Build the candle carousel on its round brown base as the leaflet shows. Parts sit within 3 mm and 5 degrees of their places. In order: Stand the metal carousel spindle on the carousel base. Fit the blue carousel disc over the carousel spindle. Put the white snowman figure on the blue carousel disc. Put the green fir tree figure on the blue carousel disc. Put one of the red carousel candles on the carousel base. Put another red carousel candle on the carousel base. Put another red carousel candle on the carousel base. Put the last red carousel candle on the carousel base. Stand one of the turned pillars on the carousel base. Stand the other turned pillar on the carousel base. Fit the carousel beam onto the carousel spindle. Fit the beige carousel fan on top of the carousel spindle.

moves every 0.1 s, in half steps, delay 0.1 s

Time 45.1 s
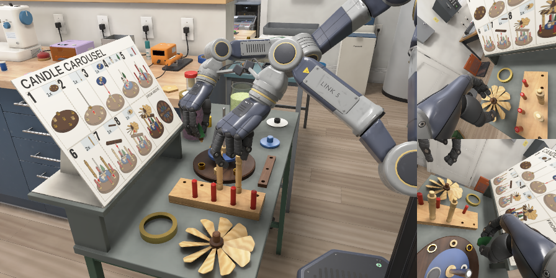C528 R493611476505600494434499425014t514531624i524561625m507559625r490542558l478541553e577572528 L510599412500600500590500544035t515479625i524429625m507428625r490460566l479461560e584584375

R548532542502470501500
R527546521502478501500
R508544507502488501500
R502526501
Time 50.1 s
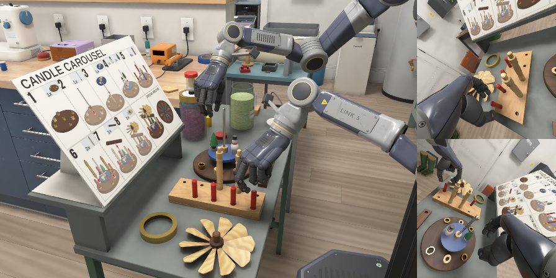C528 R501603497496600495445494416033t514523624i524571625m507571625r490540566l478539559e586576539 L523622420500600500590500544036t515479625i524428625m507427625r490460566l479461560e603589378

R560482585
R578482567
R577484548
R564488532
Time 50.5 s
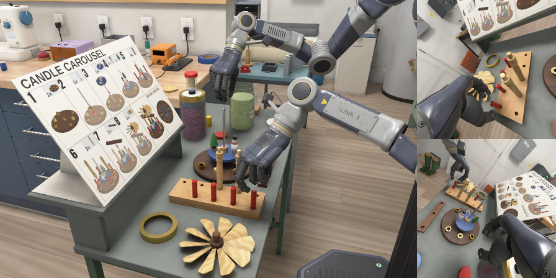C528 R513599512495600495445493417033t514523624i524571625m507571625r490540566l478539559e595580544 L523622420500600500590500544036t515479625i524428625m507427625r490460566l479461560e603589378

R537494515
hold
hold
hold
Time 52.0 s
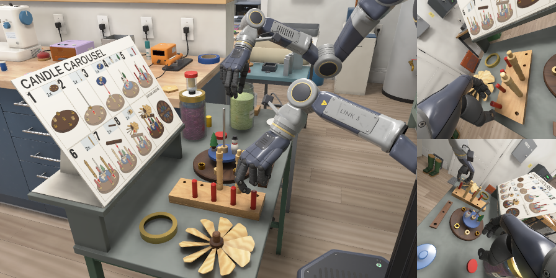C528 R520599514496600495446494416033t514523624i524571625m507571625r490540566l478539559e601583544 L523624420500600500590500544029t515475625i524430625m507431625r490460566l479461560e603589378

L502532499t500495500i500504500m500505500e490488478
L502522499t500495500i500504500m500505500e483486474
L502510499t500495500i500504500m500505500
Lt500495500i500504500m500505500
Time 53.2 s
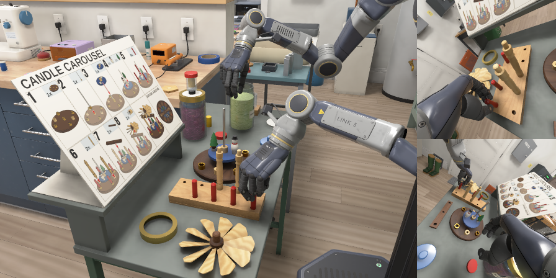C528 R520599514496600495446494416033t514523624i524571625m507571625r490540566l478539559e601584544 L523629420500600500590500544008t515465625i524442626m507442626r490460566l479461560e601587374

Lt501492498l501500497
L502488501i499503499m500503499r500500497
L502470501t500494499i499504499r500500497l501499498
L502454501l500499498
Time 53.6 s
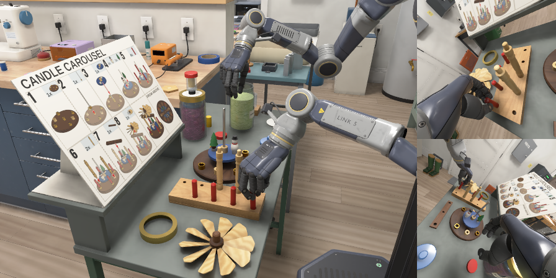C528 R520599514496600495446494416033t514523624i524571625m507571625r490540566l478539559e601584544 L523626420500600500590500544006t515462625i524440625m506443625r490460562l479461556e601587374

L502444499500502500500r500499498
L507440511500504500500r500499498l500499498
L515436534500506500500
L524448559500506500500t501493498i499504499r500499498
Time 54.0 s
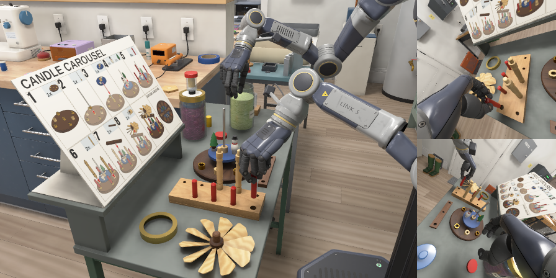C528 R520599514496600495446494416033t514523624i524571625m507571625r490540566l478539559e601584544 L524613423500600500591500541006t515462625i524441625m506443625r490459560l479460554e597589378

L530474582500506500500t501492497m500504498l500500499
L523492589499506502500i499505498
L507500581r500499499l500499499
L493504573500504500500r500499499
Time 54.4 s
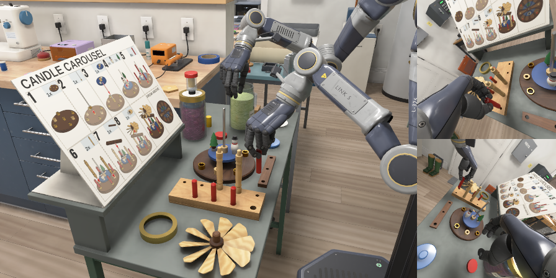C528 R520599515496600495446494416033t514523624i524571625m507571625r490540566l478539559e601584544 L528610441500600500592500538005t515462625i524441625m506443625r490458558l478459553e591593391

L474504574500506500500
L454504578500506500500
L449520570502506501500
L459540554502508501500
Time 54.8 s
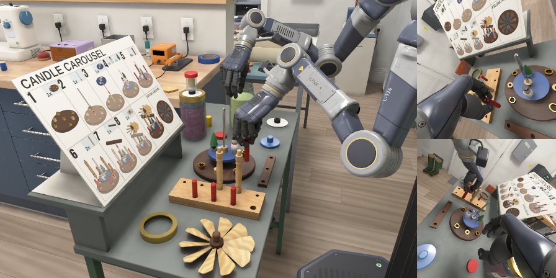C528 R520599514496600495446494416033t514523624i524571625m507571625r490540566l478539559e601584544 L521611456500600499594500535005t515462624i524441625m506443625r490458558l478458553e577590397

L478548531e485494508
L495544511e505500497
L504528501
hold
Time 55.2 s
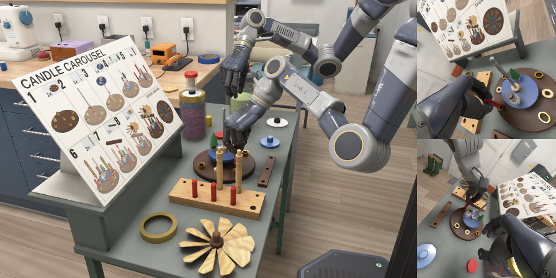C528 R520598515496600495446494416033t514523624i524571625m507571625r490540566l478539559e601583544 L516621462501600500595500532005t515462624i524441625m506443625r490458558l478458553e573588400

L501500498
hold
hold
hold
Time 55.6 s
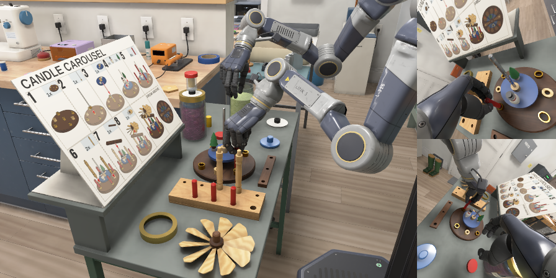C528 R520599515496600495446494416033t514523624i524571625m507571625r490540566l478539559e601583544 L516621461500600500595500532005t515462624i524441625m506443625r490458558l478458553e574589400

hold
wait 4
L504502499499500504500
L507506498498500506500
L505510497
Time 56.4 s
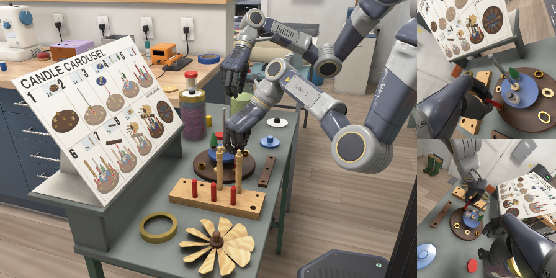C528 R520599515496600495446494416033t514523624i524571625m507571625r490540566l478539559e601583544 L517622461498600499595502532005t515462624i524441625m506443625r490458558l478458553e575589400

L502512499
L502514499
L502516499
L502514499
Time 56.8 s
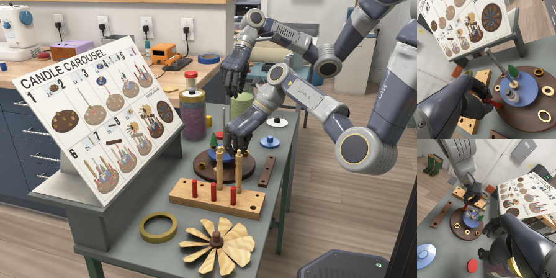C528 R520599515496600495446494416033t514523624i524571625m507571625r490540566l478539559e601583544 L517625461498600499595502532005t515462624i524441625m506443625r490458558l478458553e577590400

L502508499
L500504500
hold
hold
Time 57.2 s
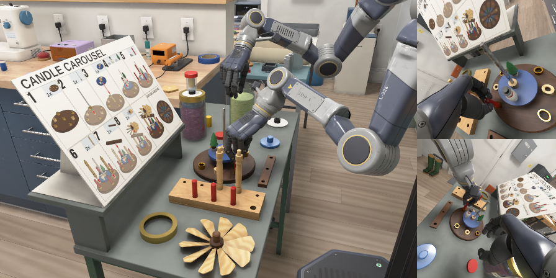C528 R520599515496600495446494416033t514523624i524571625m507571625r490540566l478539559e601583544 L517627461498600499595502532005t515462624i524441625m506443625r490458558l478458553e577590400

L502500499m500503499
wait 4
L501502498
hold
L502500499
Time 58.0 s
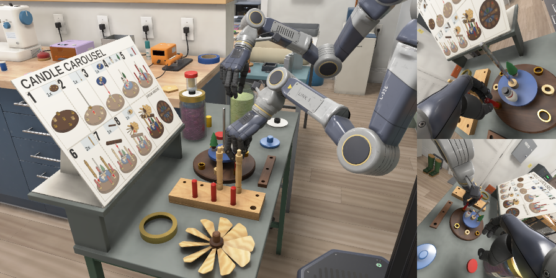C528 R520599515496600495446494416033t514523624i524571625m507571625r490540566l478539559e601583544 L517627461498600499595503532005t515462624i524441625m506443625r490458558l478458553e577590400

hold
Lt500496499i499503499m500501499
Lt499500500i500501500m500501500
L502498499t500502500i500498500m500498500
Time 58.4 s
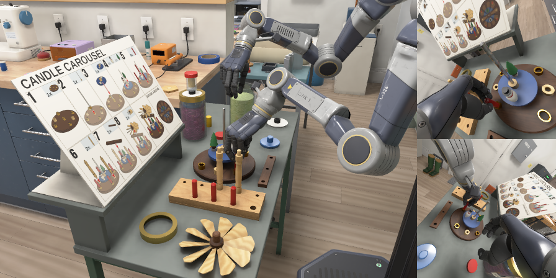C528 R520599515496600495446494416033t514523624i524571625m507571625r490540566l478539559e601583544 L517627461498600499595502532005t515462624i524441625m506443625r490458558l478458553e577590400

Lt500503500i500497500m500497500
L501484498t500503500i500496500m500496500
L501456498t500508500i500492500m500492500r500500502l500500501
L489438497500502500500t500513500i500488500m500487500l500502504e465484498
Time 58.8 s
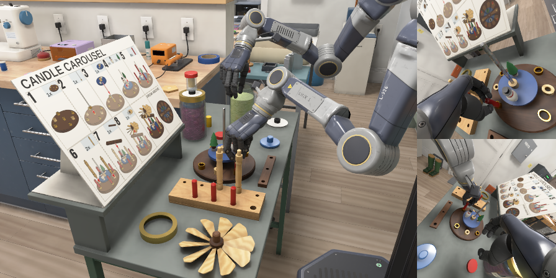C528 R520599515496600495446494416033t514523624i524571625m507571625r490540566l478539559e601583544 L517626461498600499595502532011t515466625i524438625m506440625r490458558l478458553e577590400

L467434492500506500500i500492500r500503504l500501503e451476496
L440444484500506500500r500502504l501502505e448472493
L417462477501506498500r500502504e448468491
L411474463501506498500r500500502e461470484
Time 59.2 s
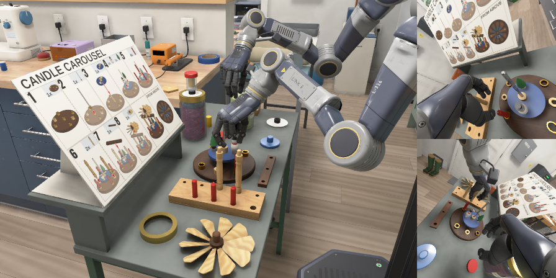C528 R520599515496600495446494416033t514523624i524571625m507571625r490540566l478539559e601584544 L509613459498600499596502529035t515478625i524428625m506428625r490460562l478460556e568586399

L419476442500506500500r500500502e477476472
L436478422502506501500l500500501e495486461
L455484407502506501500r500500502e512496453
L472508412500506500500e527504458
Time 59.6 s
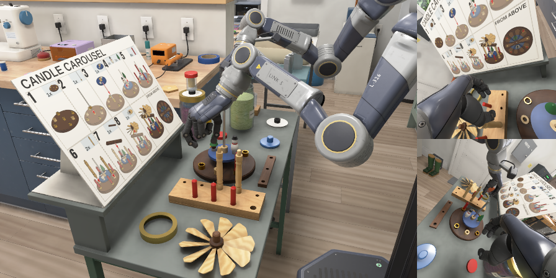C528 R520599515496600495446494416033t514523624i524571625m507571625r490540566l478539559e601584544 L490607445499600500597501524036t515479625i524428625m506427625r490460565l479461559e564580390

L482544434500508500500e538514472
L491568462500506500500e538518486
L498568485500504500500
L502548499
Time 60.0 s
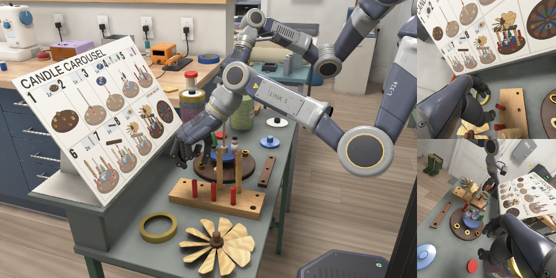C528 R520599514496600495446494416033t514523624i524571625m507571625r490540566l478539559e601583544 L486617433500600500598500520036t515479625i524428625m506427625r490460566l479461560e571584387

L504522501
hold
L502498499
hold
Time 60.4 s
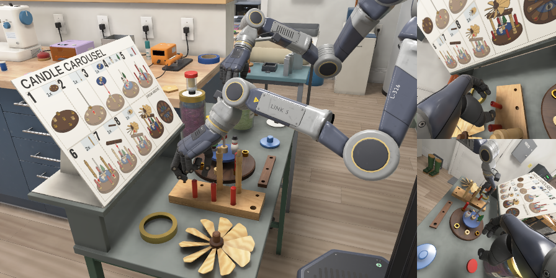C528 R520599514496600495446494416033t514523624i524571625m507571625r490540566l478539559e601583544 L486622433500600500598500519036t515479625i524428625m506427625r490460566l479461560e572585387

hold
hold
L502498501
hold
L502498501
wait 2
L502514501t500495500i500503500m500504500
L502528501t500494500i500504500m500505500
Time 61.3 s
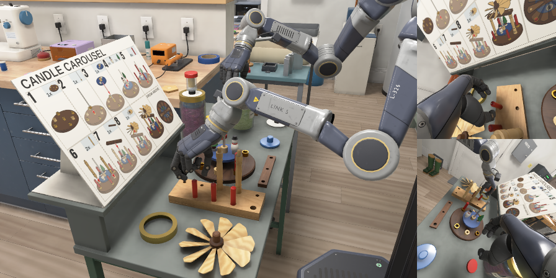C528 R520599514496600495446494416033t514523624i524571625m507571625r490540566l478539559e601583544 L486623433500600500598500519034t515478625i524428625m506428625r490460566l479461560e573585387

L502534501t500494500i500504500m500505500
L502528499t500495500i500504500m500505500
L502516499t500495500i500504500m500505500
Lt500495500i500504500m500505500
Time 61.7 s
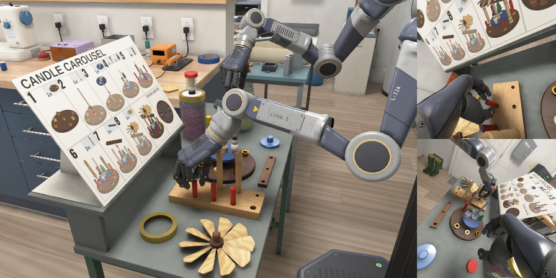C528 R520599514496600495446494416033t514523624i524571625m507571625r490540566l478539559e601583544 L486629433500600500598500519023t515471625i524433625m506434625r490460566l479461560e574586388

Lt500495500i500504500m500505500
Lt500495500i500504500m500505500
Lt500495500i500504500m500505500
Lt500495500i500504500m500505500
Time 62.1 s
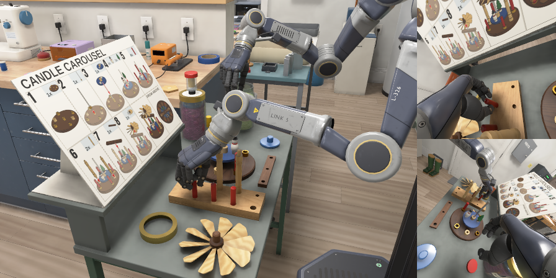C528 R520599514496600495446494416033t514523624i524571625m507571625r490540566l478539559e601583544 L486629433500600500598500519010t515465625i524439625m506441625r490460566l479461560e574586388

Lt500495500i500505500m500505500
Lt500500499i499505500m500501500
Lt500495498i499501499m500502499
Lt501490497i499502499m500503498r500500498l500500498
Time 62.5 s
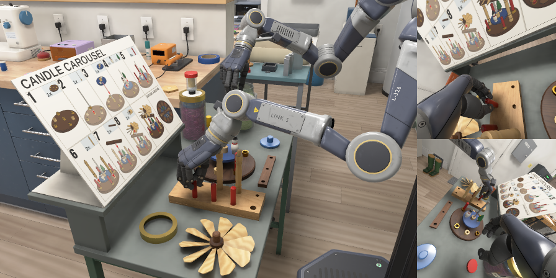C528 R520599514496600495446494416033t514523624i524571625m507571625r490540566l478539559e601583544 L486629433500600500598500519007t515465625i524442626m506443626r490460566l479461560e574586388

Lt501490497i499501499m500502498r500500497l501500497
L502496501t500494498m500502499
L502480501r500500497l501499497
L502462501
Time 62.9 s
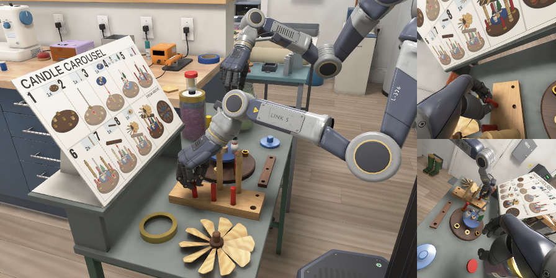C528 R520599514496600495446494416033t514523624i524571625m507571625r490540566l478539559e601583544 L486629433500600500598500519006t515462624i524440626m506443625r490460563l479461557e574586388

L502454499500502500500t500495499r500499498e483488488
L503452505500506500500
L505458533500512500500
L509470566500518500500r499499499l500500499
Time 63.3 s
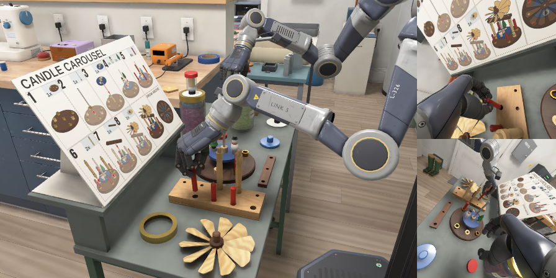C528 R520599514496600495446494416033t514523624i524571625m507571625r490540566l478539559e601584544 L486618436499600500599501514006t515463625i524440626m506443625r491460561l479460555e570584387

L512482585501516498500
L510490591500512500500t500494498r500499498e457482533
L512496593500510500500i500503499r500499499e457480537
L512500591500510500500r500499499e462482543
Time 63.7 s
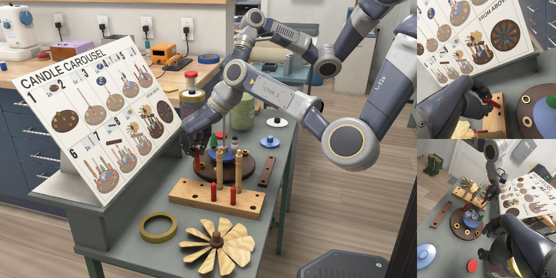C528 R520598515496600495446494416033t514523624i524571625m507571625r490540566l478539559e601584544 L488616453500600500600500505006t515463625i524440626m506443625r490459560l479460554e564581392

L511506583500514500500m500503498l500499499e469486541
L508512569502516501500e479490533
L507522540502512501500t500494498i499503499r500500499e494498519
L503528511t500493498e505504506
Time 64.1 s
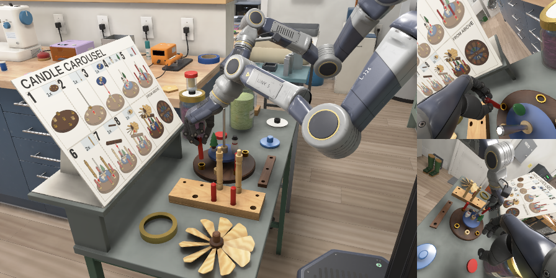C528 R520599515496600495446494416033t514523624i524571625m507571625r490540566l478539559e601583544 L490619470500600500600500494006t515463624i524440625m507443625r490458559l478459553e557578401

L502522499i499504499m499504499
Lr500499499l500500499
hold
L502498499m500503499
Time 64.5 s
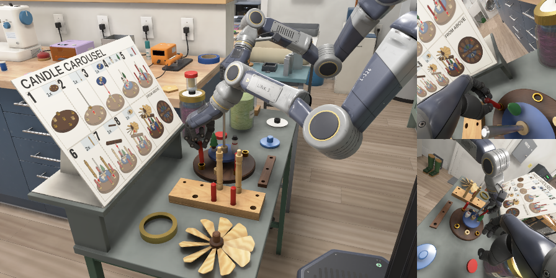C528 R520599514496600495446494416033t514523624i524571625m507571625r490540566l478539559e601583544 L490622470500600500600500494006t515463624i524440625m506444625r490457558l478459552e558579401

hold
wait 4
L502500499501502504500
L505502497502500507500
L507504496503500509500
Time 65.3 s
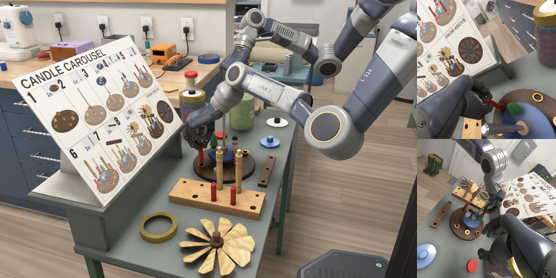C528 R520599515496600495446494416033t514523624i524571625m507571625r490540566l478539559e601583544 L490622470498600501600502493006t515463624i524440625m506443625r490457558l478459552e559579401

L505504497503500509500
L505506497
L502508499
L502514501
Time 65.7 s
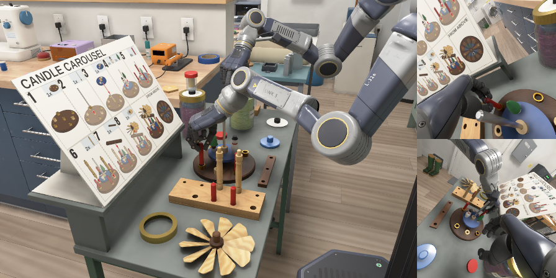C528 R520599514496600495446494416033t514523624i524571625m507571625r490540566l478539559e601583544 L491624470494600502600507493006t515463624i524440625m506443625r490457558l478459552e562582399

L502516501
L502514499
L502508499
L501504498
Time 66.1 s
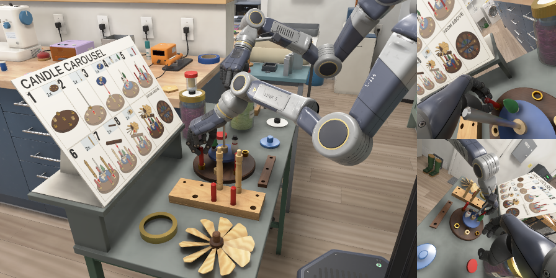C528 R520599515496600495446494416033t514523624i524571625m507571625r490540566l478539559e601583544 L491627470494600502600506493006t515463624i524440625m506443625r490457558l478459552e563582400

L501500498
hold
hold
R521480521 Lt500495499i500503499m500502499
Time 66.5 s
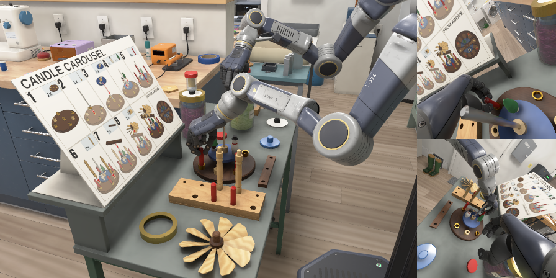C528 R520599515496600495446494416033t514523624i524571625m507571625r490540566l478539559e601583544 L491627470494600502600506493006t515463624i524440625m506443625r490457558l478459552e563582400

R541460544 L502496499t500498500i500501500m500501500
R553448560 Lt500501500i500499500m500499500
R559442566 L502494501t500502500i500497500m500498500
R561438568 L502472501t500503500i500496500m500496500
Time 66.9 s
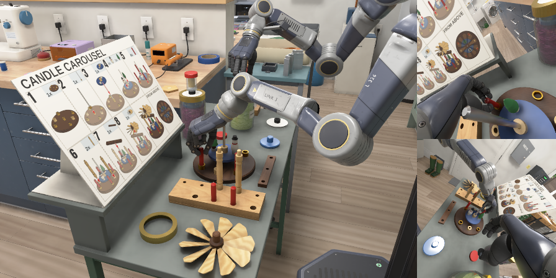C528 R530588527496600495445493416033t514523624i524571625m507571625r490540566l478539559e605583548 L491626470494600502600506493009t515464625i524439626m506442626r490457558l478459552e563582400

R557438567e517478549 L501446498t500504500i500495500m500495500
R549446559e524470559 L499428496t500512500i500489500m500488500r500502503l501502502e473480494
R541460546e526470554 L497420489499500498500t500513500m500488500r500502504l501502503
R524478524e515480532 L487434459i500494500r500500504l500501505
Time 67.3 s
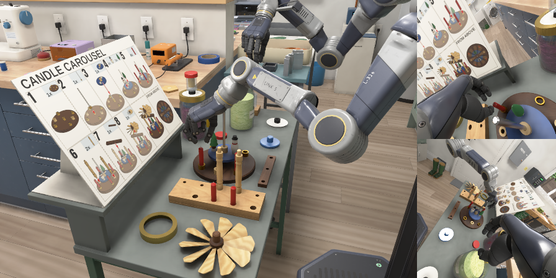C528 R541577540495600495445493416033t514523624i524571625m507571625r490540566l478539559e610578559 L490612469494600502600506493029t515474625i524429626m506431626r490459560l479461554e558579398

R509492505e505492512 L478456429499500498500r500500504l500500504
L477476410499500496500
L486488402l500500502
L508494404499500498500r500500502
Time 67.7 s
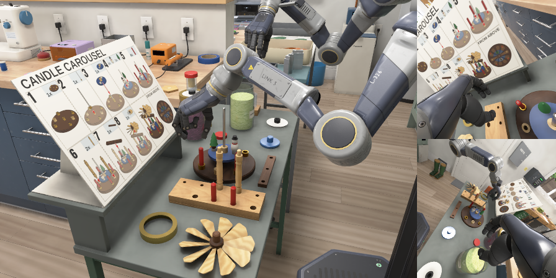C528 R541576540496600495446494416033t514523624i524571625m507571625r490540566l478539559e611577560 L486606451496600501600504493036t515479625i524427626m506427626r490459564l478461558e562579389

L532496409499500498500e553518455
L550500419l501500501e566524461
L557512427499500498500r500501501e576530475
L547542447499500496500
